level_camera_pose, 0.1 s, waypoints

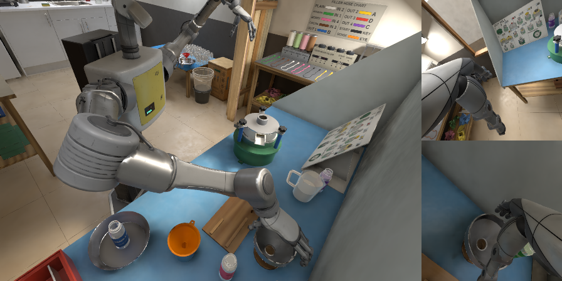R 235 590 256, 0 100 0, 85 0 -52, 104, tips 7 -27 125, 25 130 124, 6 130 125, -11 130 120. L 190 267 1234, 0 100 0, -95 0 30, 104, tips 9 10 133, 25 -112 135, 7 -113 135, -11 -113 131. Base. Camera 1464, 4 65 76, 100 -7 0
R559648314500600500585500448104t500500500i500500500m500500500r500500500 L548567558500600500405500530104t500500500i500500500m500500500r500500500 B500500500

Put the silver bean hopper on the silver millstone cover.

R559648314500600500585500447104t500498499 L547567558500600500405500530104
